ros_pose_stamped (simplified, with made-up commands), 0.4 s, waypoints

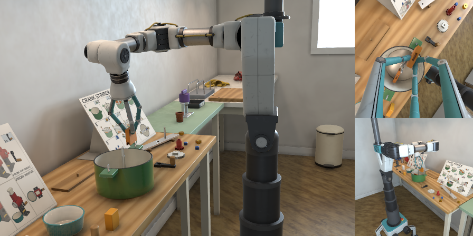R 452 -46 189, 2 -34 -94, -100 -1 -2, 9, tips 0 -16 199, 5 7 197, -5 7 197. Base. Camera -15 1134 542, 24 -94 -24, -97 -23 -4
pose: {position: {x: 0.4515, y: -0.0463, z: 0.1887}, orientation: {x: 0.700, y: -0.693, z: 0.129, w: 0.115}}
gripper: {position: 0.0086}
thumb: {thumb_x: 0.0000, thumb_y: -0.0155, thumb_z: 0.1986}
index: {index_x: 0.0047, index_y: 0.0069, index_z: 0.1973}
middle: {middle_x: -0.0046, middle_y: 0.0068, middle_z: 0.1970}
base: {forward: 0.0000, left: 0.0000, turn_left: 0.000}

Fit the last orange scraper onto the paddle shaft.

pose: {position: {x: 0.4545, y: -0.0318, z: 0.1096}, orientation: {x: 0.686, y: -0.707, z: 0.130, w: 0.114}}
gripper: {position: 0.0075}
thumb: {thumb_x: 0.0000, thumb_y: 0.0050, thumb_z: 0.1910}
index: {index_x: -0.0117, index_y: -0.0066, index_z: 0.1884}
middle: {middle_x: 0.0110, middle_y: -0.0066, middle_z: 0.1890}
